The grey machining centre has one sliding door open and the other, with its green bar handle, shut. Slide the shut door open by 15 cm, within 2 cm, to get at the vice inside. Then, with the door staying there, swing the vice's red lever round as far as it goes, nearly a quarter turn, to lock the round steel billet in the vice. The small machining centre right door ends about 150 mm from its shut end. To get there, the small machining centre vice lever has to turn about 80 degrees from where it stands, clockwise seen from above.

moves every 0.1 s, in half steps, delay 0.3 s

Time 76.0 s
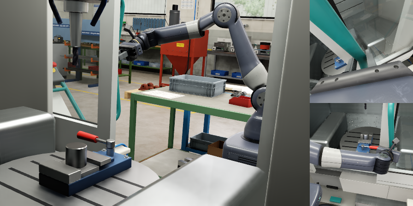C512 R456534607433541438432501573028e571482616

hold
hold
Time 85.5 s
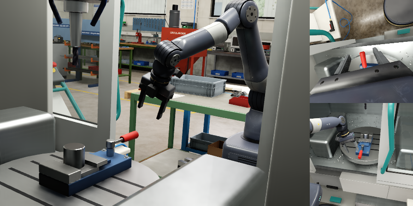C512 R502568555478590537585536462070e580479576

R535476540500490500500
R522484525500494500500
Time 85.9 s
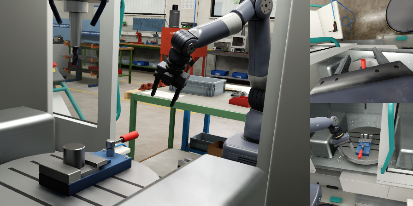C512 R511561565475590535588536470070e593472585

hold
hold
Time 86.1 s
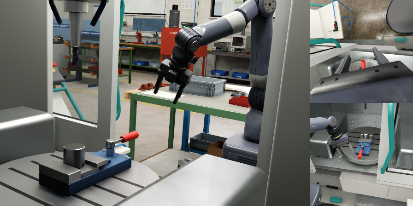C512 R513560566475590535589536471070e594471586

hold
hold
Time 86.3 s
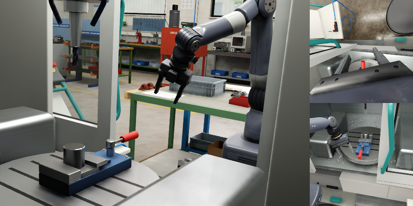C512 R513560566475590535589536471070e594472586

hold
hold
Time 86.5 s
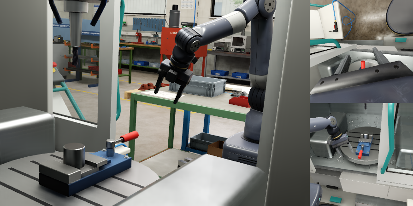C512 R513560566475590535589536471070e594472586

hold
hold
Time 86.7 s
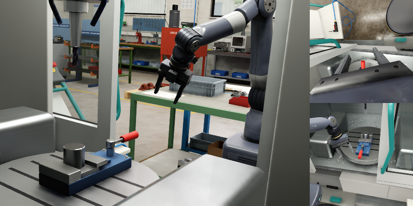C512 R513560566475590535589536471070e594472586

hold
hold
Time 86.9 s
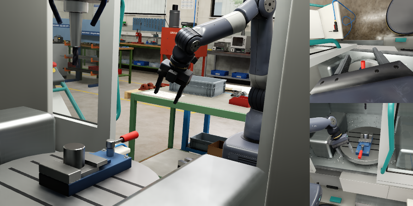C512 R513560566475590535589536471070e594472586

hold
hold
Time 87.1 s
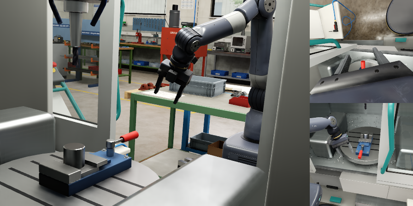C512 R513560566475590535589536471070e594472586

done
